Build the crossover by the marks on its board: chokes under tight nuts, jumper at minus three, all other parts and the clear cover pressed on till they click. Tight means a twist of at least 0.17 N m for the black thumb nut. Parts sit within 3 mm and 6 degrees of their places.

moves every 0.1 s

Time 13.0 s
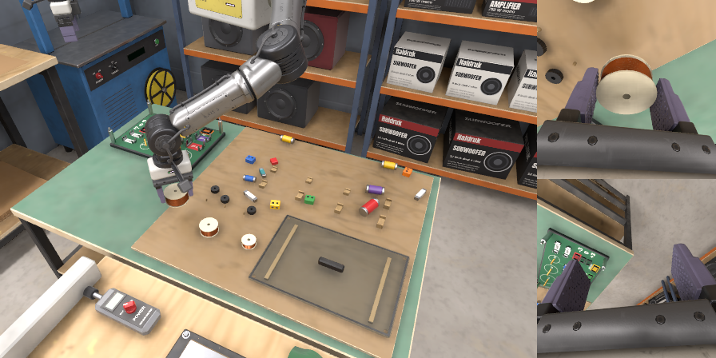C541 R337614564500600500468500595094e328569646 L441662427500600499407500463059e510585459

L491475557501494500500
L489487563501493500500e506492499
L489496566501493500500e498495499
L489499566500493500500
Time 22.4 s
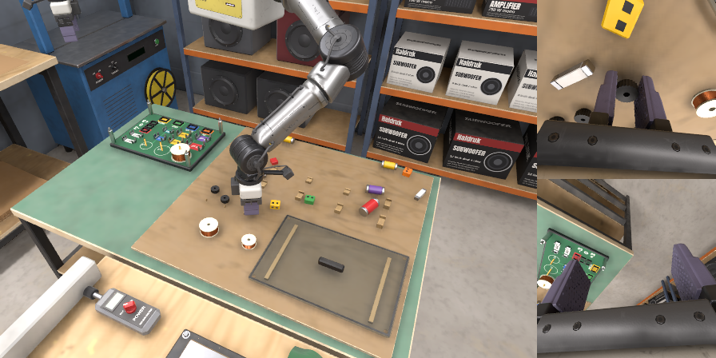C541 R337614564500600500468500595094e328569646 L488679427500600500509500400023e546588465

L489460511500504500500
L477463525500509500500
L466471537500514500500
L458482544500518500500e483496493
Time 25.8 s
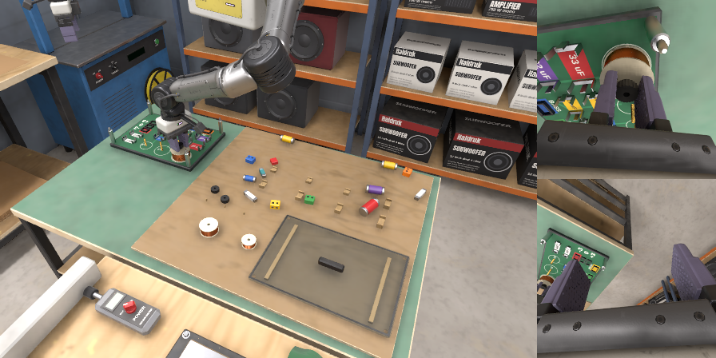C541 R337614564500600500468500595094e328569646 L431672487500600500431500427023e501594461

L500502500500548500500
L500502500500560500500e492487498
L500502500500563500500
L500502500500563500500e492486498
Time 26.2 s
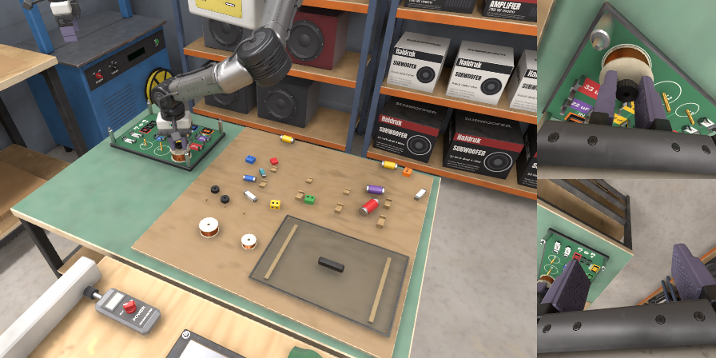C541 R337614564500600500468500595094e328569646 L431672487500600500400500505023e498589460

L500502500500563500500
L500502500500564500500e491487499
L500502500500564500500
L500502500500563500500e490487500
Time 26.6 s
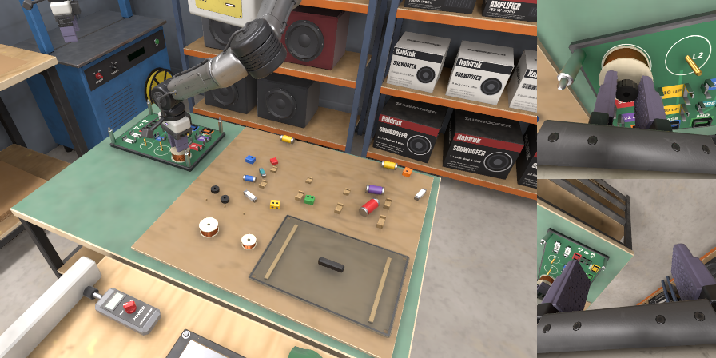C541 R337614564500600500468500595094e328570646 L431672487500600500441500580023e495584460

L500502500500563500500
L500502500500563500500
L500502500500564500500e490488501
L500502500500564500500e494495501
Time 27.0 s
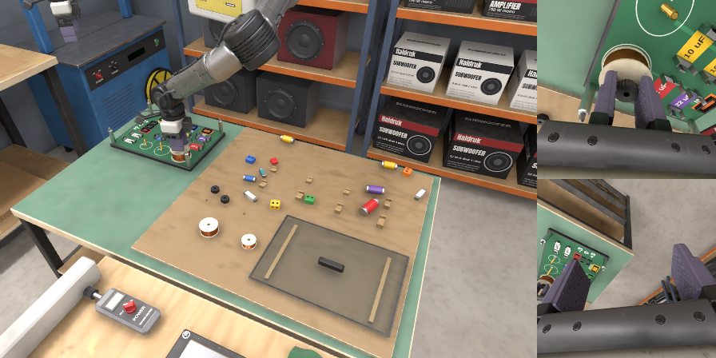C541 R337614564500600500468500595094e328570646 L431672487500600500525500597023e492579460

L500502500500564500500
L500502500500563500500e499499500
L500502500500563500500e502504500
L500502500500563500500
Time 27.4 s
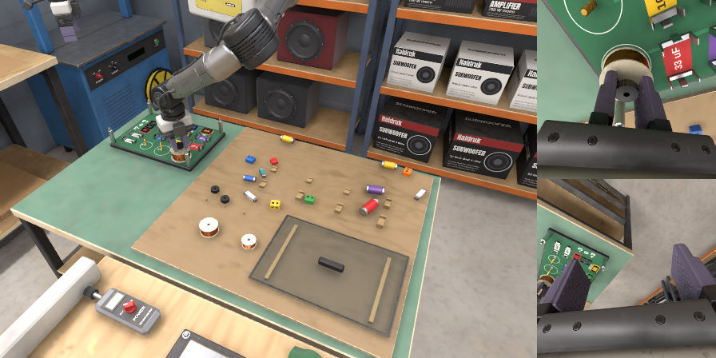C541 R337614564500600500468500595094e328569646 L431672487500600500591500542023e491578460

L500502500500563500500
L500502500500564500500e501503500
L500502500500564500500
L500502500500563500500
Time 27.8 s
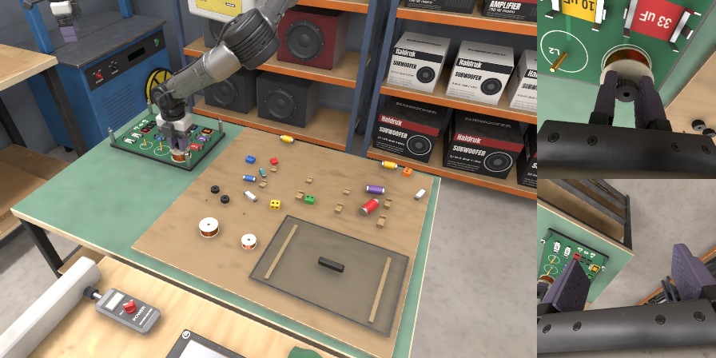C541 R337614564500600500468500595094e328570646 L431672487500600500594500466023e491578460

L500502500500564500500e500500500
L500502500500564500500
L500502500500563500500
L500502500500563500500
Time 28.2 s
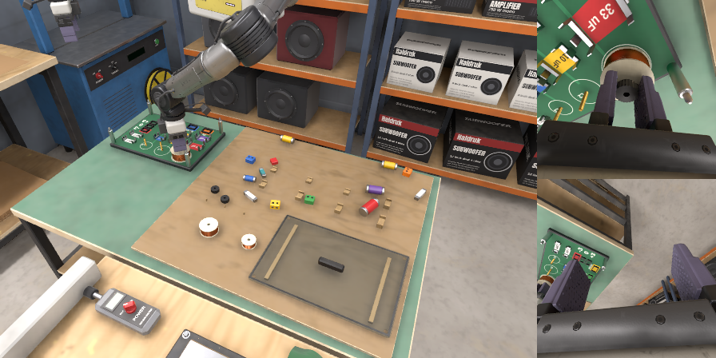C541 R337614564500600500468500595094e328569646 L431672487500600500523500403023e490577460

L500502500500559500500e490490502
L500501500500539500500
hold
L500501500500503500500
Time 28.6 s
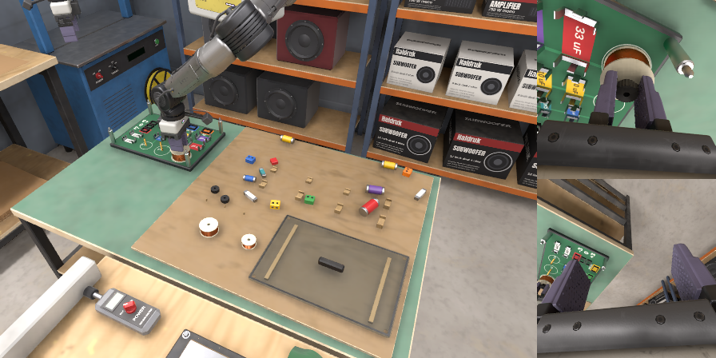C541 R337614564500600500468500595094e328569646 L431672487500600500478500403023e488574461

L500501500500501500500
hold
L500501500500500500510
L500501500500500500506
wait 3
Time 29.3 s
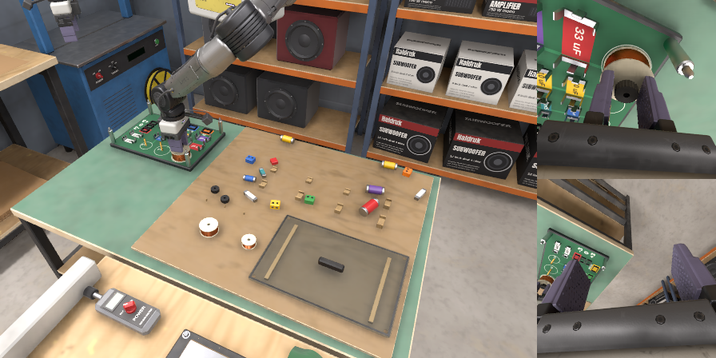C541 R337614564500600500468500595094e328569646 L431673487500600500477500403029e488574461

hold
L500500500500496500500
L500500500500476500500
L500500500500454500500e517519497
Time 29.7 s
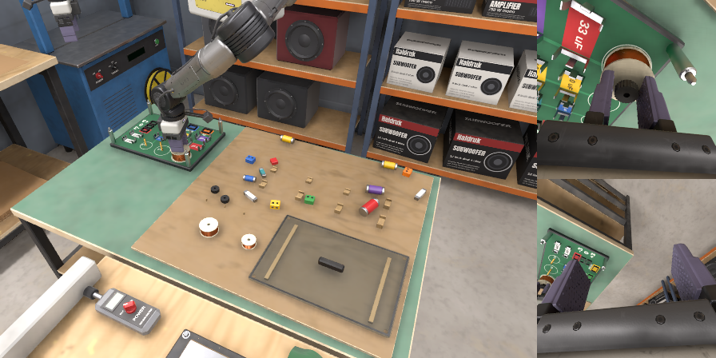C541 R337614564500600500468500595094e328569646 L431673487500600500499500400029e488575461

L500500500500441500500
L501501500500438500500
L500500500499438500500
L500500500500438500500
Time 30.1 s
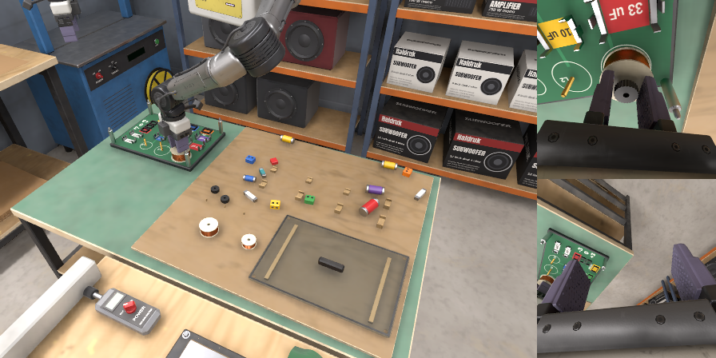C541 R337614564500600500468500595094e328569646 L431673487500600500568500427029e494583460

L500500500500438500500e509512500
L500500500500438500500
L500500500500438500500
L500500500500438500500e508511501
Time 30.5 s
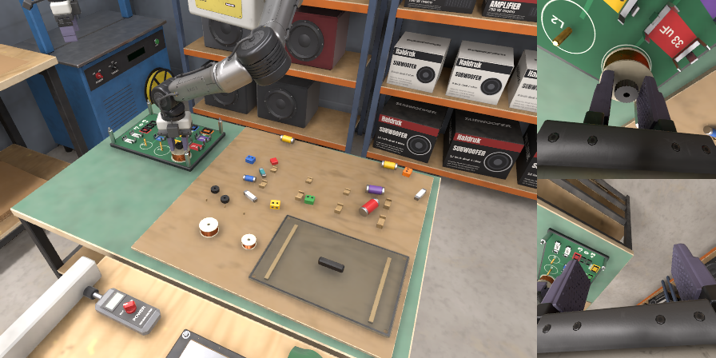C541 R337614564500600500468500595094e328570646 L431673487500600500599500517029e498588460

L500501500500438500500
L500500500500438500500
L500500500500438500500
L500500500500438500500e507511502
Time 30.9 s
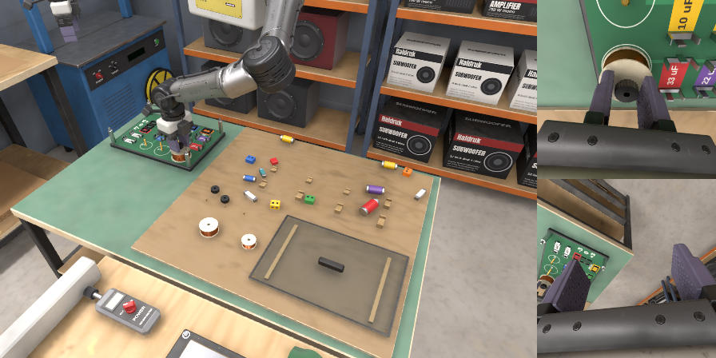C541 R337614564500600500468500595094e328570646 L431673487500600500550500587029e501594461

L500500500500439500500
L500500500500439500500
L501501501500438500500
L500501500500438500500e506513504
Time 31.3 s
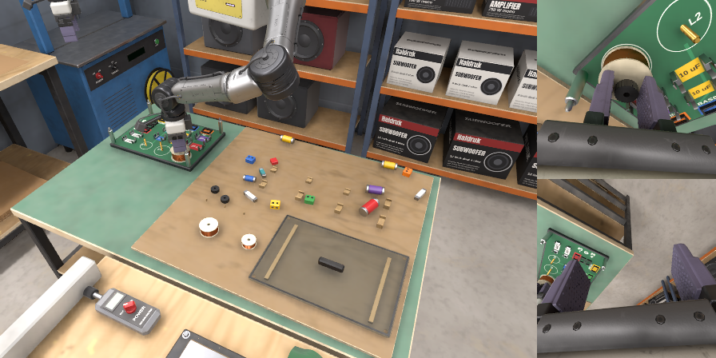C541 R337614564500600500468500595094e328570646 L431673487500600500465500594029e504599463

L500500500500438500500
L499499499500438500500
L500500501500438500500e506514505
L500500500500438500500
